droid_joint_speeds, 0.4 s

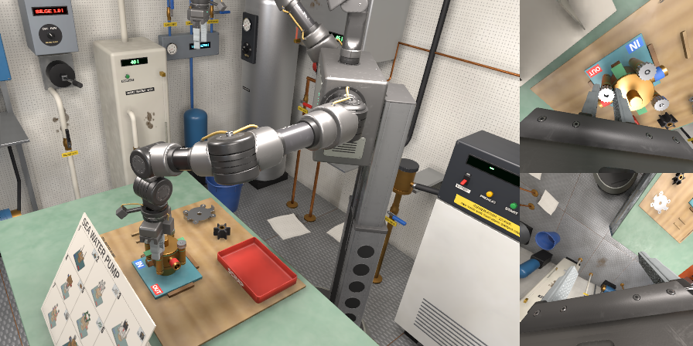R joints 141 8 -141 65 -85 61 125, 573 -241 543, 0 0 -100, 0 100 0, 110. L joints 92 51 -111 81 -71 4 -62, 541 460 134, 0 0 -100, -6 -100 0, 25. Torso joints 887. Base. Camera 235 1295 909, 4 -86 -51, -99 -9 7

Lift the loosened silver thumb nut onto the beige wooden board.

[0.00, 0.00, -0.01, -0.01, 0.00, 0.00, -0.01, 0.00, -0.04, 0.00, 0.08, -0.02, -0.05, -0.02, 2.22, 1.00, 0.000, 0.000, 0.000, 0.000]
